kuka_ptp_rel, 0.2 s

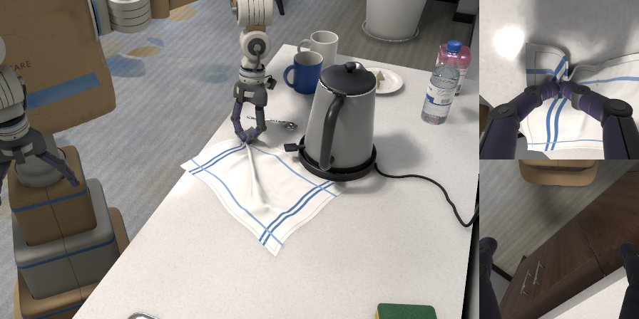R joints 109 -11 -91 96 -84 18 108, 284 12 1006, 0 0 -100, 0 100 0, 126, tips 0 -74 146, 0 74 147. L joints 82 113 -87 129 -71 5 -46, 190 492 925, 18 -16 -97, 88 47 8, 0, tips 0 9 145, 0 -7 145. Torso joints 520. Camera 1088 138 1690, -71 26 -65, 36 93 -2

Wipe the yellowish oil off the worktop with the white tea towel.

R: PTP_REL {A1 -0.16, A2 -0.06, A3 -0.16, A4 -0.10, A5 0.09, A6 -0.13, A7 -0.07}
L: PTP_REL {A1 -0.37, A2 0.47, A3 -0.29, A4 0.61, A5 0.57, A6 -0.29, A7 0.05}
L: SET_index({index_x 0.0, index_y 1.3, index_z -1.0})
SET_torso({t1 1.2})
